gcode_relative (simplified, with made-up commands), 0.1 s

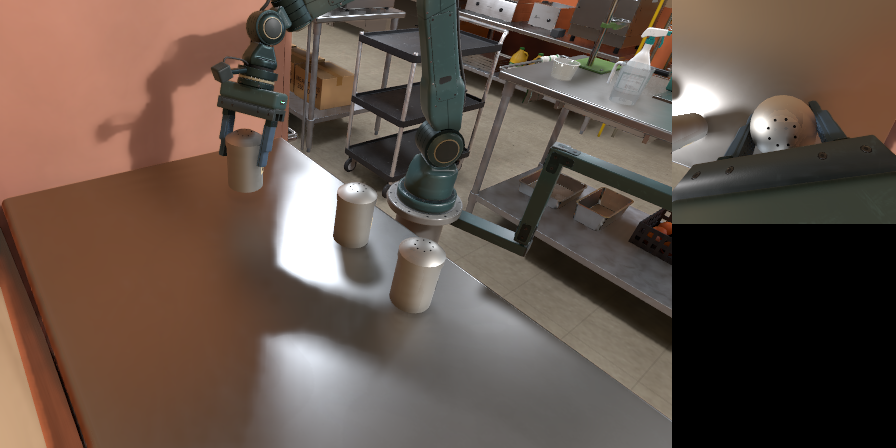R 362 -227 102, 35 8 -93, 24 -97 0, 68. Camera 892 314 496, -69 -43 -58, -58 81 10

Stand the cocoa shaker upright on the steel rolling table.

G91 G1 X11.4 Y21.5 Z2.4 A0.0 B0.0 C0.0 S57.7
